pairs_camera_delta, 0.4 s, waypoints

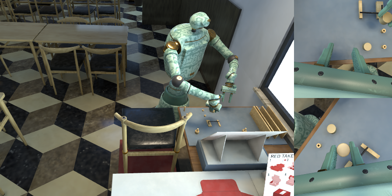R 542 98 1678, 28 43 86, 79 41 -46, 30. L 669 23 1741, -13 98 17, -98 -15 11, 44. Base. Camera 1976, 5 -76 -65

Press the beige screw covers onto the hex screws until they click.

R: position x=-76 y=+28 z=-6 rotation rx=+0.9 ry=-11.1 rz=-8.5 grip=-10 | L: position x=-107 y=+35 z=+7 rotation rx=-0.3 ry=+2.2 rz=+1.6 | base forward=+0 left=+0 turn_left=+0.0
